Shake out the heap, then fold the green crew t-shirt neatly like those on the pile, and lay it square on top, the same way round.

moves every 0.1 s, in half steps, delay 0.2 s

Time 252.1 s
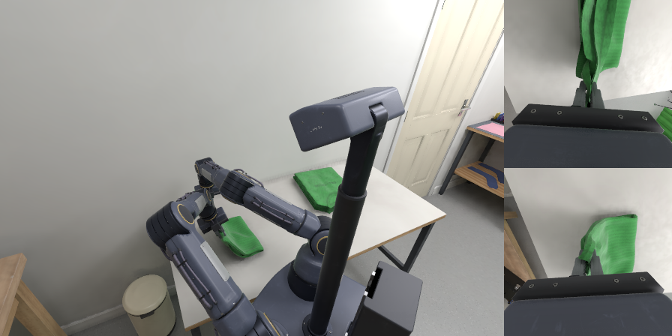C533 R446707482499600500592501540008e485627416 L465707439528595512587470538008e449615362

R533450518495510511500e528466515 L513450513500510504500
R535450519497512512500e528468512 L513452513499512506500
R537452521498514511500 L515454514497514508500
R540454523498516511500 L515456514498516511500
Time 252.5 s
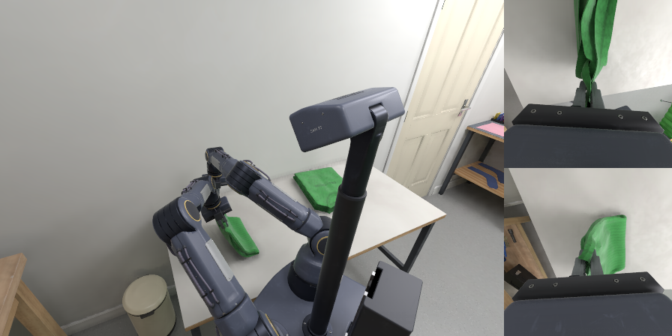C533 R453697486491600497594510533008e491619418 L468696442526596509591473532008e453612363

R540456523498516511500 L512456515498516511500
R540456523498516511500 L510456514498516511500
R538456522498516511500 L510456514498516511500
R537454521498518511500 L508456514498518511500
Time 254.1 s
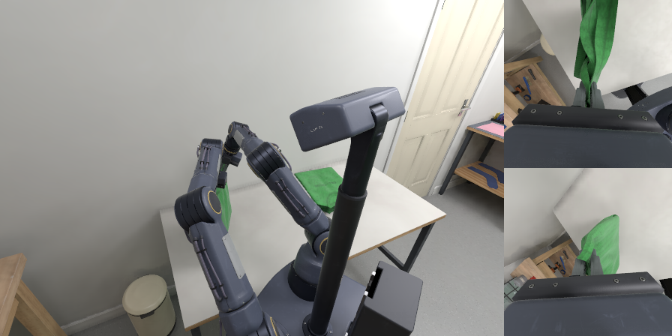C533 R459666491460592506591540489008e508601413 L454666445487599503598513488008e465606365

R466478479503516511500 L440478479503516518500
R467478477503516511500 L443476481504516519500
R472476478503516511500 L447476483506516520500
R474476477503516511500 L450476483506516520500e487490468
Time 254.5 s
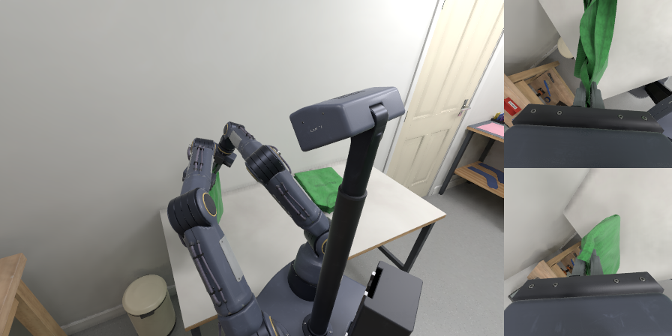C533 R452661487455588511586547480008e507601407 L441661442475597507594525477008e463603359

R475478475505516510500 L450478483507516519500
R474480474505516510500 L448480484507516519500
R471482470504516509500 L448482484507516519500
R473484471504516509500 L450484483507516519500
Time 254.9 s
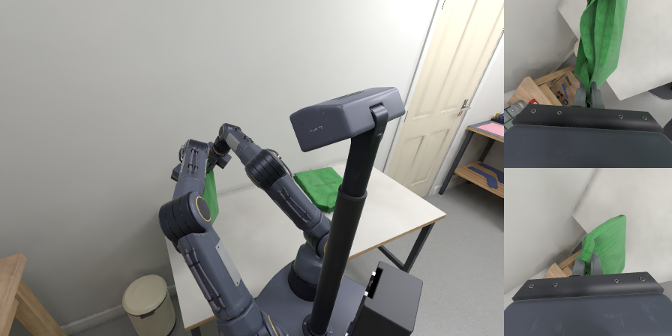C533 R446657483450584519580553472008e507601400 L430657438464592514586539468008e461600352

R470488472504516509500 L446488481507516519500
R466490472505518510500e483520456 L443490481509516520500
R464490471505516510500e481524455 L442492483510514518500
R462492470505516510500 L440492484511514516500
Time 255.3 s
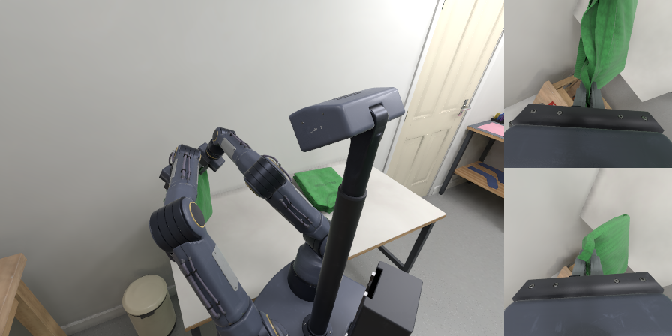C533 R439654477447581527572559465008e506602391 L418654435454586524576552461008e460598344

R463494472504516509500 L442492483509516515500
R468496475505512508500 L453494485508512514500
R477496481504508505500 L466496491505508510500
R490496489 L484498495504506505500
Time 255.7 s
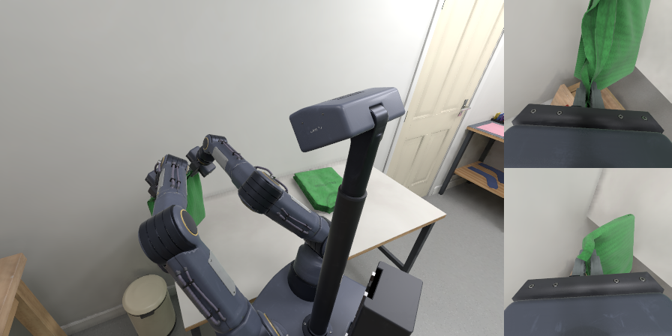C533 R431653471446576536564565459008e503607382 L406653432447578534565563458008e457597337

hold
L503496499
hold
hold
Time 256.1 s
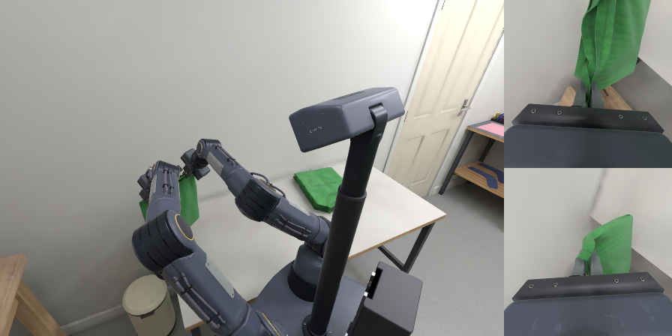C533 R428652468446574539561567458008e501609379 L401653430446574539560567457008e456597334

hold
R504498500
L504498500
hold
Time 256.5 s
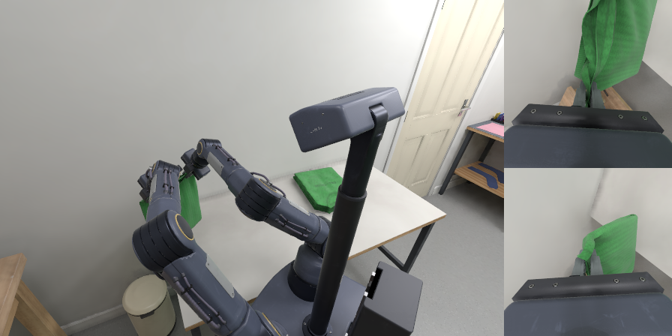C533 R428652468446574539561567458008e501609379 L401652431446574539560567457008e456597334

hold
hold
hold
hold
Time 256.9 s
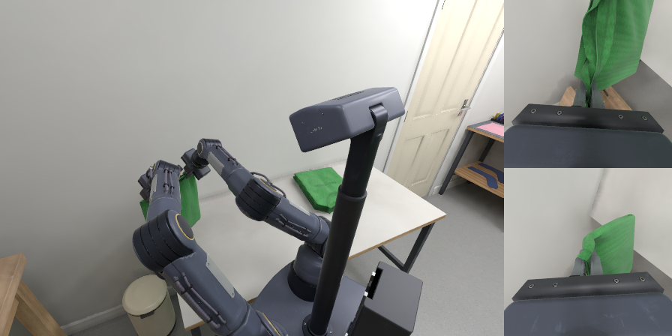C533 R428652469446574539561567458008e502609379 L401652431446574539561567457008e456597334

hold
hold
hold
hold
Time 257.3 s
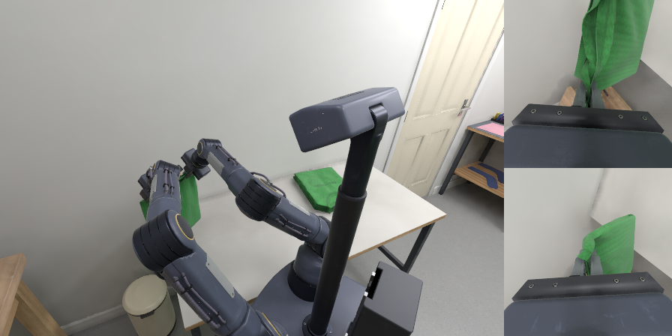C533 R428652469446574539561567458008e502609379 L401652431446574539561567457008e456597334

hold
B500498498
B499492493
B497483487
R507498504499502502500 B495473480
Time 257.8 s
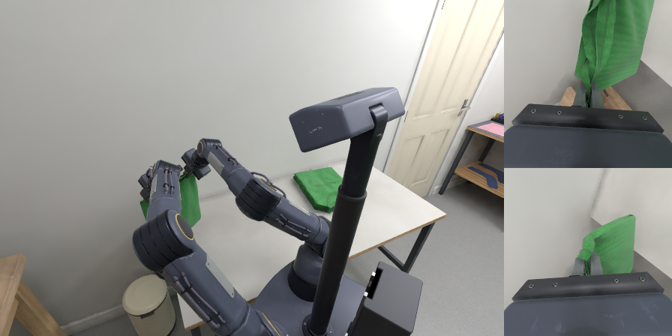C533 R429652469446574539561567458008e502609379 L401652431446574539560567457008e457597334

L508496505499500502500 B494465473
B493458466
B491451460
B490445456
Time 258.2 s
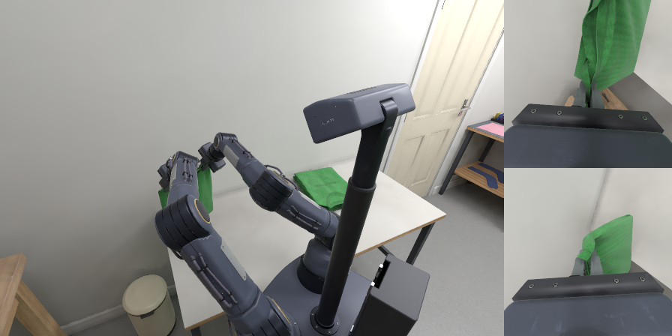C533 R446652485449574543558567453008e511609388 L416652449449574543557567453008e463597346

B488439451
B487434447
B486431444
B486429443
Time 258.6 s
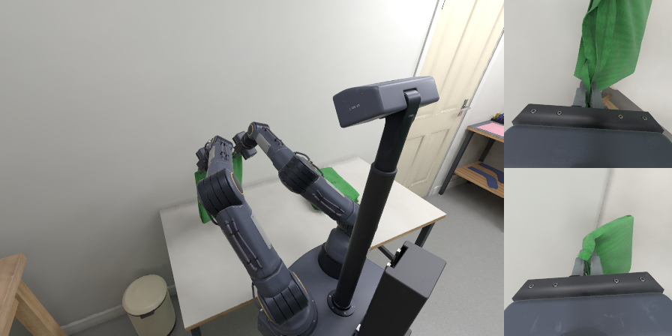C533 R481652512455574549551567446008e532609407 L447652481455574549551567445008e480597371

B486429443
B486428442
B486429443
B486432445
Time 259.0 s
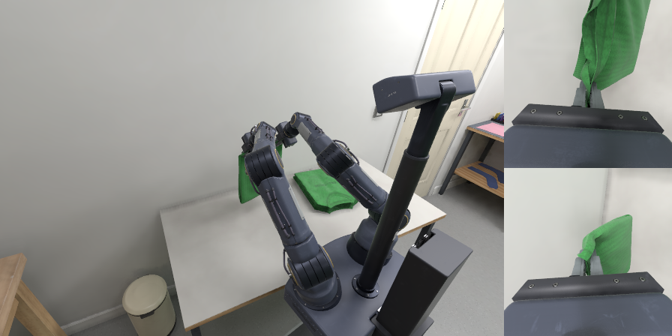C533 R532652540463574556541567438008e564609427 L493652514463574556541567438008e506597400

B487434447
B488438450
B489444455
B491450461
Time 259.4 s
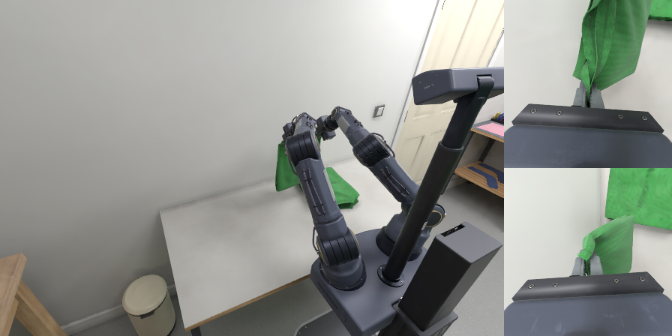C533 R583652558472574561531567433008e598609442 L541652539472574561531567432008e537597424

B492457466
B494466473
B495474478
B498483486
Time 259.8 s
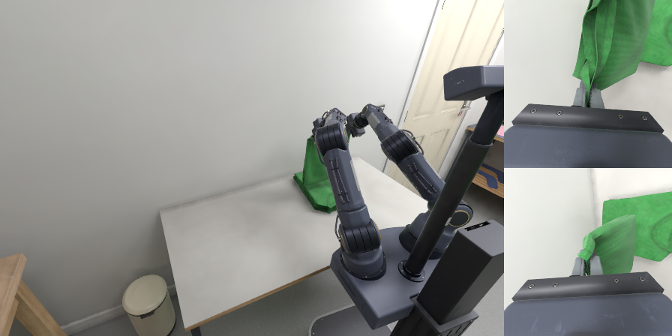C533 R621652566479574564523567429008e624609449 L577652551479574563523567429008e561597439

B499491493
hold
hold
hold
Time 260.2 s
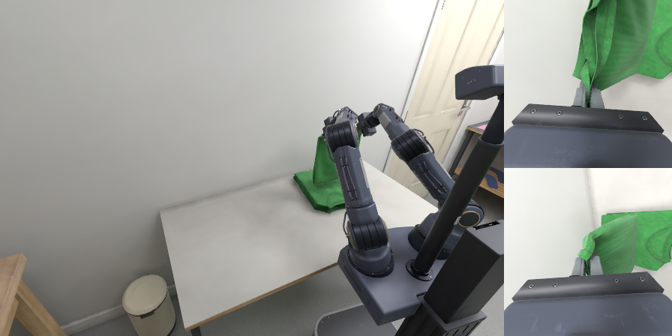C533 R633652567482574564521567429008e634609451 L588652554481574564520567428008e571597444

hold
hold
hold
hold
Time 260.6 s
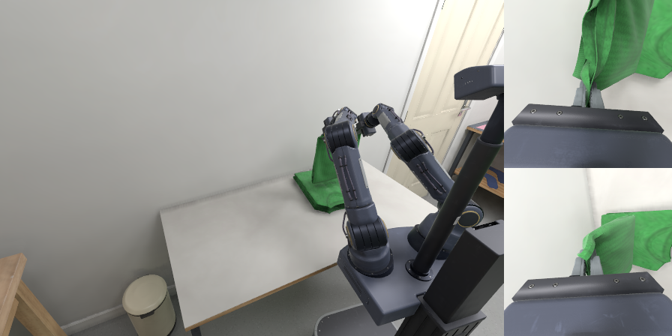C533 R633652567482574564521567429008e634609451 L588652554482574564520567429008e571597444

hold
hold
hold
hold
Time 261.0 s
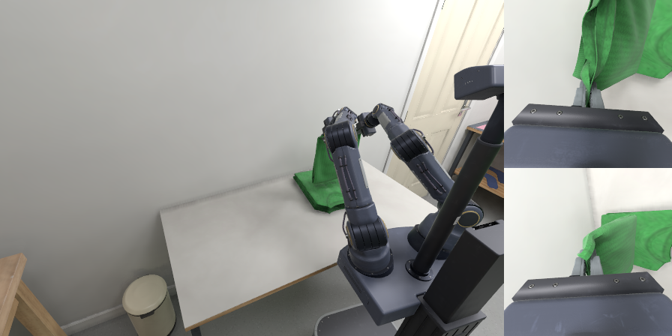C533 R632652567482574564521567429008e634609451 L588652554482574564520567429008e571597444

R497498508502500501500 L497498508502500501500
R495500520503502502500 L495498520503500502500
R491502534508502503500 L489500536508502503500
R487502544510502504500 L486502545510502504500
R485502547511502502500 L484502549511502502500
R485504547510502504500 L485502550511502502500
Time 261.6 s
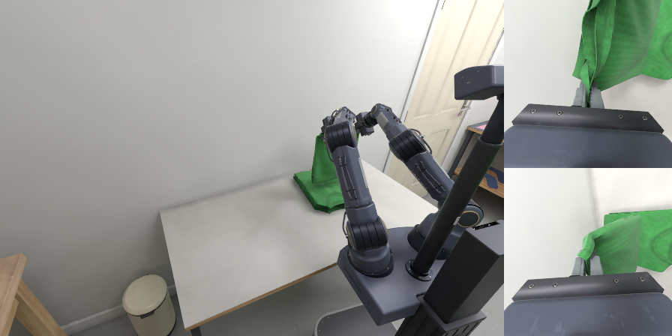C533 R631653571481572566520569430008e634610454 L586652558481573566520569430008e571598446

R486504545511502505500 L484502549510502504500
R488504546511502505500e494526536 L484502549511502505500
R485504547511500502500 L484502549512502503500
R485504547511500502500 L485504547511500502500
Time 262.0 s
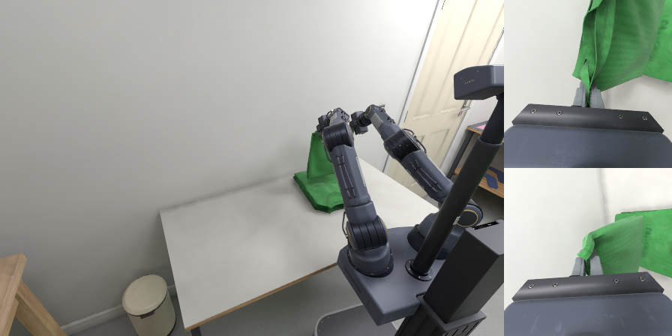C533 R628654581481567571517574435008e633614461 L583653569481568571518574435008e572602453

R486506545510502504500 L485504547510500504500
R488506546510502504500 L487504548510502504500
R486504545508502503500 L485504550508502503500
R486504545508502503500 L485504550506502501500
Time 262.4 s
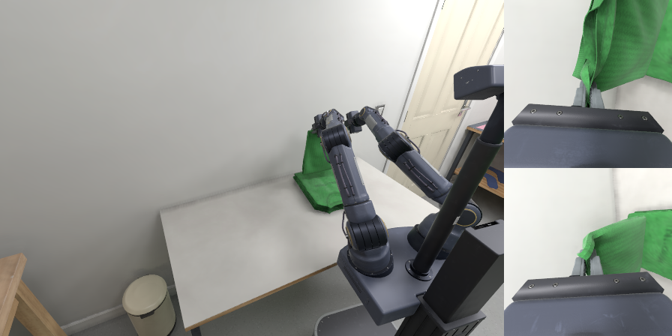C533 R624655592480562576516578440008e633619468 L579655580480562576516578440008e573607459

R486506545508502503500 L487504548508502503500
R486506545508502503500 L485506547508502503500
R487508544508500503500e506542544 L486508545508502503500
R487512544508500503500 L488510546508502503500
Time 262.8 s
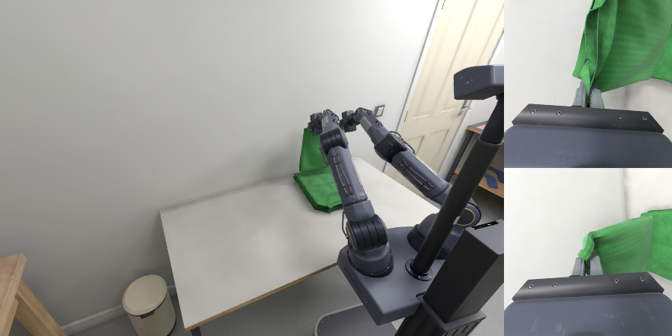C533 R621657602481558579514581443008e633625477 L576656591480558579514581443008e573614467

R490520539508502503500 L489518540509502501500
R493526531510502504500 L492526532509502501500
R495528516 L495528516
R498522503504500500500 L498524503503500502500
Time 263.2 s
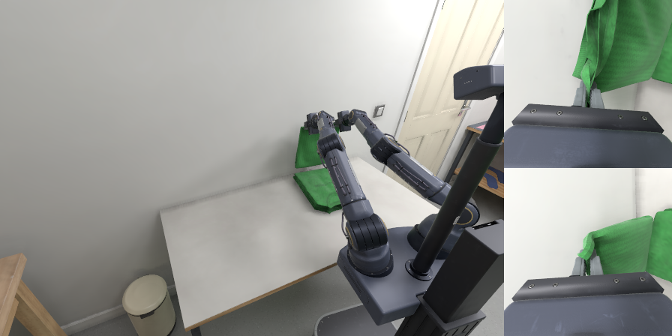C533 R618660611481554582512584447008e635633485 L573659601481554582512584447008e575624474

R502512497 L500512496
hold
hold
hold
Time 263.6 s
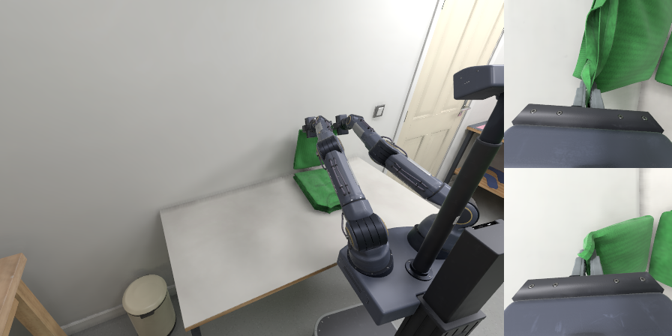C533 R617665614480552583512586450008e634636486 L572664603481552583512585449008e575626476

L501498498
hold
hold
hold
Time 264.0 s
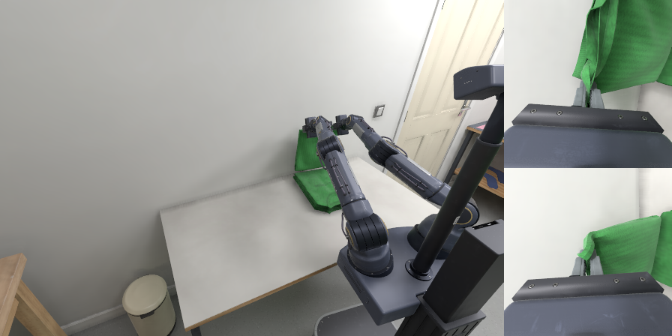C533 R617665614481552583512586450008e634636486 L572664603481552583512586450008e575626476

hold
hold
hold
hold
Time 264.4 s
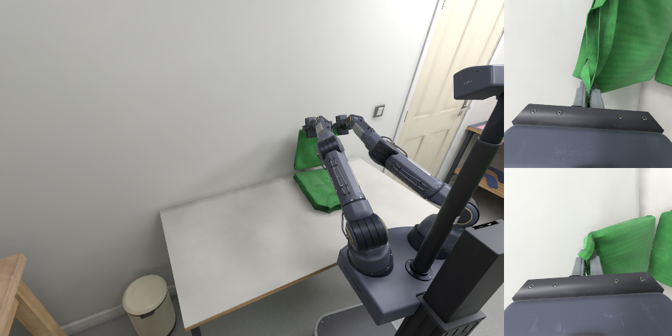C533 R617665614481552583512586450008e634636486 L572664603481552583512586450008e575626476

hold
hold
hold
hold
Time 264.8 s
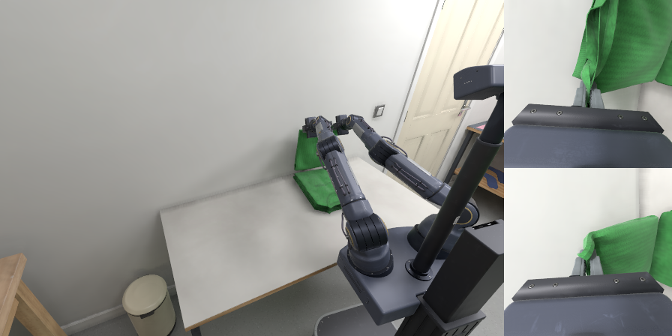C533 R617665614481552583512586450008e634636486 L572664603481552583512586450008e575626476

hold
hold
hold
hold
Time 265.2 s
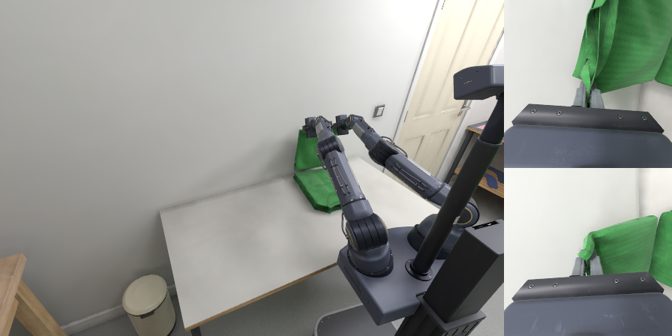C533 R617665614481552583512586450008e634636486 L572664603481552583512586450008e575626476

R505500492 L505500492
R508502486 L508502486
R508504484 L511504483
R507508485 L508506484
R507512488 L506510487
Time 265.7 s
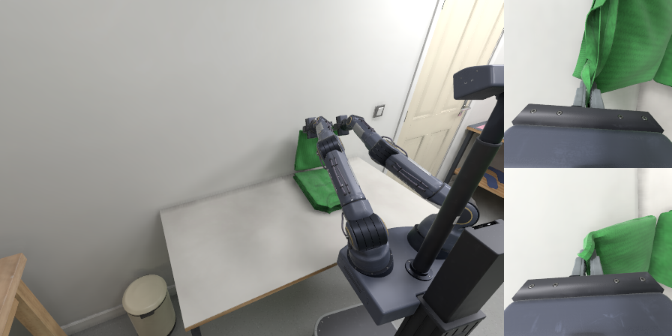C533 R618666613481552583512586450008e634635485 L572665602481552583512585449008e575625475

R507514493 L506512490
R504514493 L505512492
R503514492 L505514492500498500500
R504512490500498500500 L505514489
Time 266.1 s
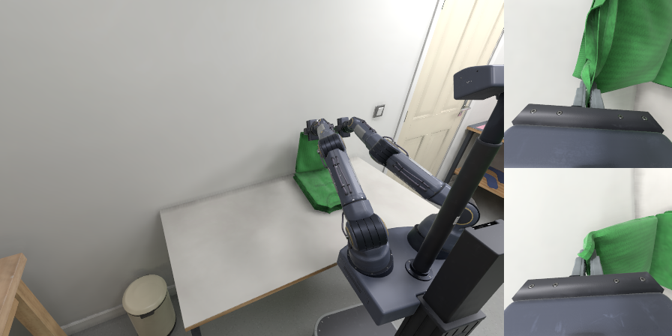C533 R619668611481552583512586450008e633634483 L574667600481552583512586450008e575623474

R506512487498498499500 L506514487
R508514476496500500500 L505512477497500501500
R508514468496500500500e492492483 L509516466494498499500
R511516464496498500500e491490480 L511516460494498499500
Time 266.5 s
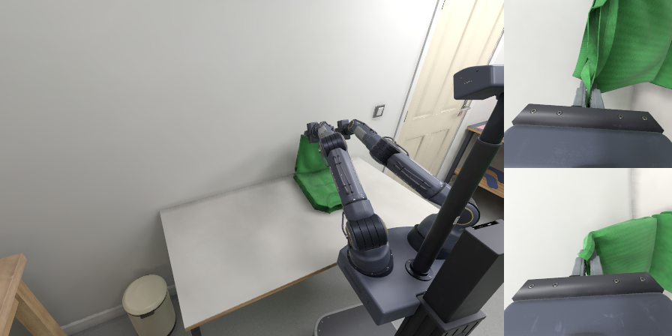C533 R620672609480552583513585449008e633633482 L574670598480552583512585450008e576621473

R511518464494498499500e494488482 L513518461494498499500e497482486
R511520464e496486483 L510520461
R509520466496500500500 L509522463496498500500
R511520467496498500500 L511520464496498500500
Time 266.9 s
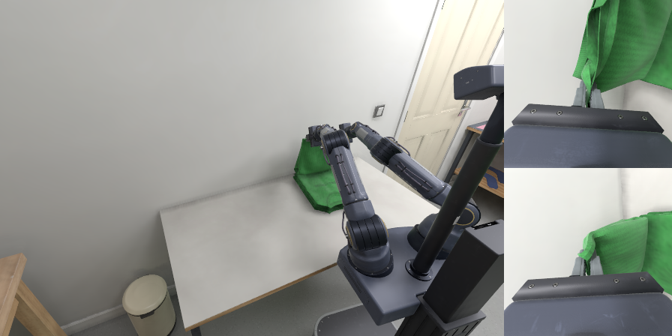C533 R621675603480555581514583446008e631630478 L576674591480555581514583446008e577617470

R509522466494498499500 L511520464494498499500
R511522467 L511524464
R508522468496498500500 L509524463496498500500
R510522469496498500500 L512522465496498500500
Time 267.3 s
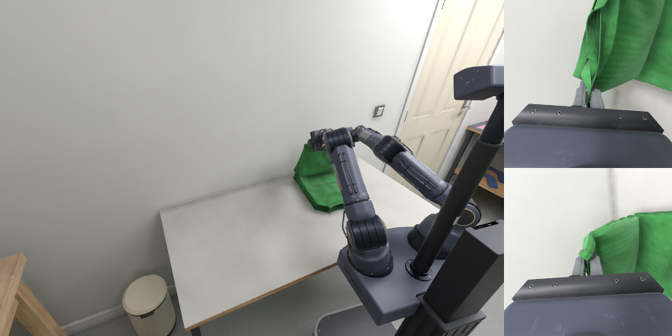C533 R623680596479558579515581444008e631626474 L578679584479558578515581444008e578613467

R511522471496498500500 L510522469496498500500
R507514481e493502496 L505514480
R501504491498500499500e491508499 L504504490498500499500
R499500497
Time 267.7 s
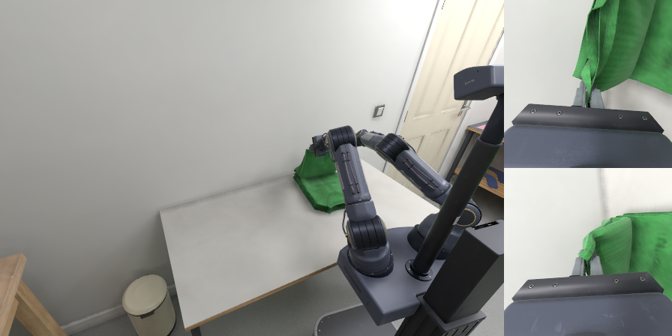C533 R625685590479561576516579441008e632622471 L580684578478561576516579441008e580610465

hold
hold
hold
hold
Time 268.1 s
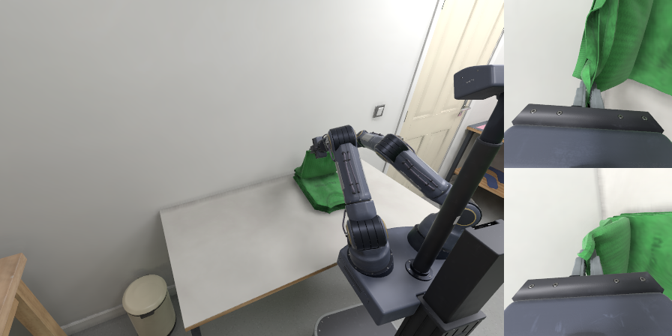C533 R625686589479562576517579441008e631623471 L580685577479562576517579441008e580610465

R504496498
hold
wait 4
R504504490 L502504489
R505510480498500499500 L505510480497500501500
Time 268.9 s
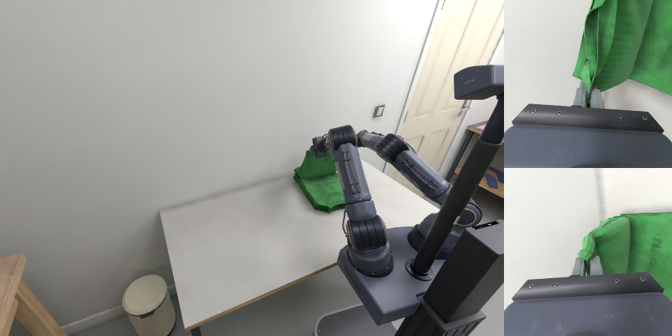C533 R625686589479562576517579441008e632623471 L580685577479562576517579441008e580610465

R507516469496498500500 L509516466
R512522462496498500500 L511522460496498500500
R513526461496498500500 L513526456497498498500
R511526460496498500500e497496486 L511528455497498498500
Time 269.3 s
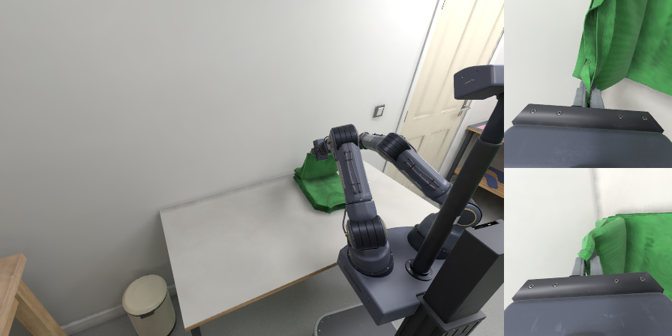C533 R626688585479563575517578439008e632621469 L581688572478563575517578440008e581608464

R511528460496498500500 L513530456496498500500
R511530460497500498500 L510532457494498499500
R511530460497500498500 L511532460494498499500
R512532462494498499500 L511532460
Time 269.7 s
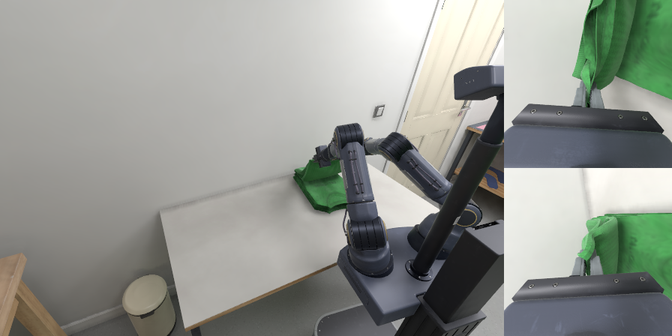C533 R628694577478565572519576437008e632619466 L584694564478565573519576438008e584606461

R511532464 L512532462496498500500
R511534464 L512536462
R511534464497500498500 L512536462497500498500
R511536467 L510538461497500498500
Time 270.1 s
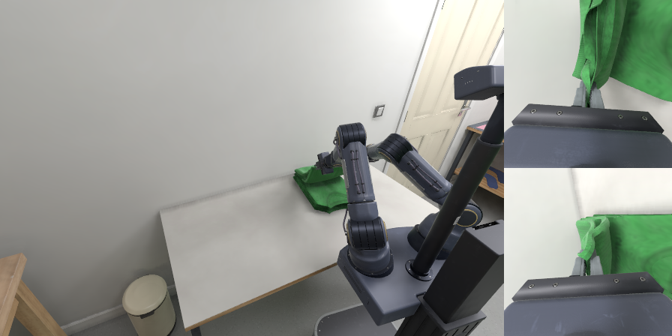C533 R630701570478567570520574436008e630619464 L586701556478568570520574435008e586605461

R508536468496498500500 L509538466496498500500
R509538466496498500500 L509540466
R511536467e476530492 L509538466497500501500
R510536469497498498500 L508538465497500498500
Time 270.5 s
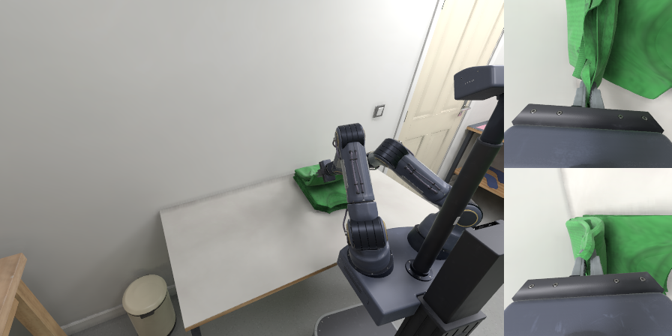C533 R632709563478569569521572434008e627623461 L588709549478570568521572434008e586606462

R508538468 L509538466
R508540468496500500500 L511540467497498498500
R510538469 L510538469
R510538469 L511538467497500501500
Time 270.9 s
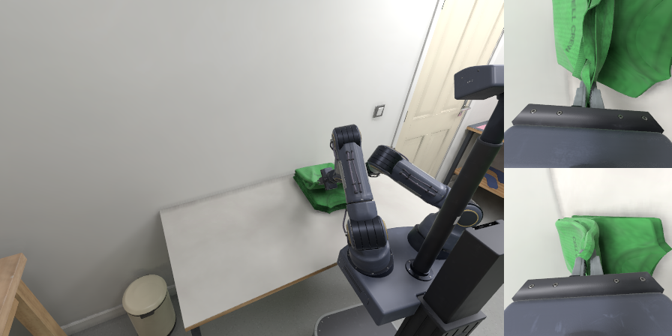C533 R634717557478571567523570433008e622629459 L589717542478571567522571433008e584609465

R510542469498498499500 L509542466496500500500
R508540472497498498500 L509538470
R509534475 L506532475
R504522482497500501500 L505522480498500499500
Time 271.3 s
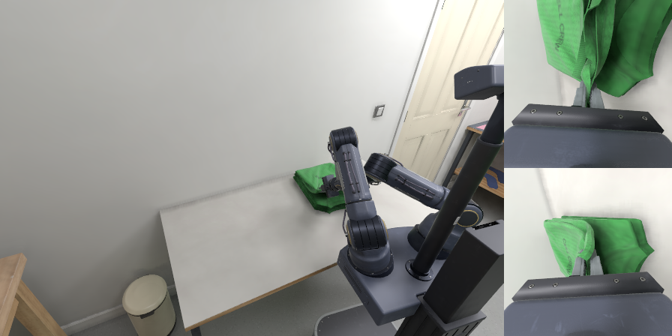C533 R636725551478572566523569432008e618636457 L591726536478573565523569431008e583613468

R504510490 L505510489
R503504495 L503504495
hold
hold
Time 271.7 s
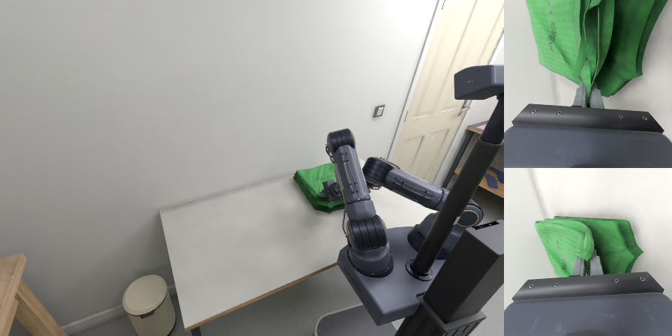C533 R637730548478573565523568431008e616640457 L592730533479573565523568431008e582616471

hold
hold
hold
R499500497
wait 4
